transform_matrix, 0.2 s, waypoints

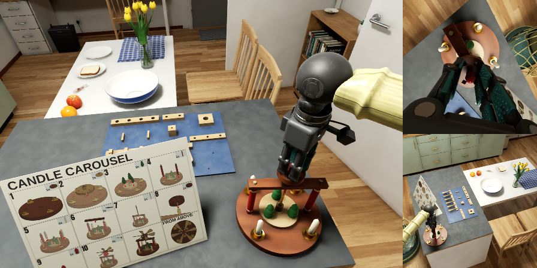R 519 -442 234, 0 0 -100, -65 76 0, 32. Base. Camera 158 -214 698, 73 -3 -69, -8 -100 -4
matrix: -0.764 -0.645 0.002 0.519 -0.645 0.764 -0.001 -0.442 -0.001 -0.002 -1.000 0.234; gripper: 0.032
base: 0.000 0.000 0.000

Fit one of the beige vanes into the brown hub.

matrix: -0.759 -0.652 0.000 0.518 -0.651 0.759 -0.004 -0.442 0.003 -0.003 -1.000 0.235
